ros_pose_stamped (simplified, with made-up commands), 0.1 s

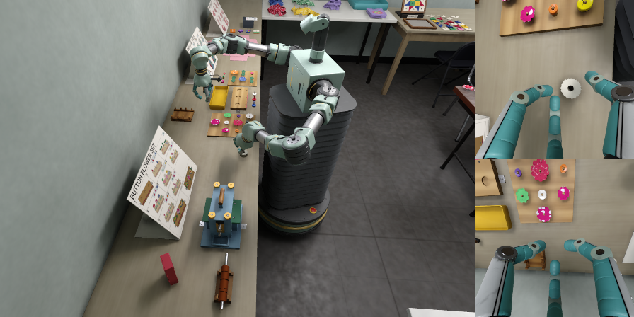R 564 -119 234, -5 -8 -100, 74 67 -9, 35, tips 0 -26 146, 23 13 146, -22 13 147. L 423 130 66, 14 -51 -85, -97 -26 0, 41, tips 0 61 147, 10 -6 147, -11 -6 147. Base. Camera 647 1199 1056, -14 -70 -70, -98 19 0
right_pose: {position: {x: 0.5642, y: -0.1187, z: 0.2341}, orientation: {x: -0.403, y: -0.914, z: 0.048, w: 0.007}}
right_gripper: {position: 0.0354}
right_thumb: {thumb_x: 0.0000, thumb_y: -0.0255, thumb_z: 0.1464}
right_index: {index_x: 0.0227, index_y: 0.0127, index_z: 0.1463}
right_middle: {middle_x: -0.0220, middle_y: 0.0129, middle_z: 0.1467}
left_pose: {position: {x: 0.4230, y: 0.1304, z: 0.0655}, orientation: {x: 0.763, y: -0.586, z: 0.217, w: 0.166}}
left_gripper: {position: 0.0410}
left_thumb: {thumb_x: 0.0000, thumb_y: 0.0613, thumb_z: 0.1468}
left_index: {index_x: 0.0104, index_y: -0.0062, index_z: 0.1468}
left_middle: {middle_x: -0.0105, middle_y: -0.0060, middle_z: 0.1469}
base: {forward: 0.0000, left: 0.0000, turn_left: 0.000}

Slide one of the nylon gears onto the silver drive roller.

right_pose: {position: {x: 0.5644, y: -0.1187, z: 0.2340}, orientation: {x: -0.403, y: -0.914, z: 0.048, w: 0.007}}
right_thumb: {thumb_x: 0.0000, thumb_y: -0.0261, thumb_z: 0.1465}
right_index: {index_x: 0.0228, index_y: 0.0127, index_z: 0.1463}
right_middle: {middle_x: -0.0220, middle_y: 0.0128, middle_z: 0.1468}
left_pose: {position: {x: 0.4235, y: 0.1341, z: 0.0453}, orientation: {x: 0.762, y: -0.585, z: 0.221, w: 0.168}}
left_gripper: {position: 0.0413}
left_thumb: {thumb_x: 0.0000, thumb_y: 0.0615, thumb_z: 0.1468}
left_index: {index_x: 0.0103, index_y: -0.0062, index_z: 0.1468}
left_middle: {middle_x: -0.0110, middle_y: -0.0064, middle_z: 0.1470}
base: {forward: 0.0000, left: -0.0002, turn_left: 0.000}
